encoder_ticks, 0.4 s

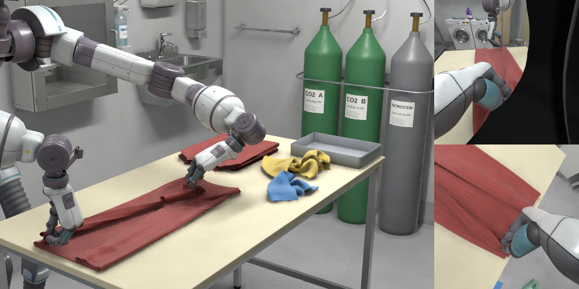R joints 106 51 -102 93 86 -75 43, 660 -274 43, -64 0 -76, 76 0 -64, 0, tips 18 47 153, 30 61 155, 5 64 154. L joints 93 31 -79 48 122 -97 -64, 750 221 65, -55 0 -83, 1 100 -1, 0, tips 22 -48 153, 35 -62 155, 6 -61 154. Torso joints 472. Base. Camera 1918 -1256 764, -56 77 -29, 81 59 0
3258,2627,886,3111,3027,1197,2542,0,18,47,153,30,61,155,5,64,154,3111,2397,1155,2589,3431,945,1316,0,22,-48,153,35,-62,155,6,-61,154,472,0,0,2048

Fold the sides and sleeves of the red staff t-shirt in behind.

3251,2606,890,3070,3063,1167,2515,0,25,74,142,28,43,146,7,56,150,3103,2378,1154,2556,3428,935,1305,0,25,-76,142,29,-44,147,7,-54,150,472,0,0,2048
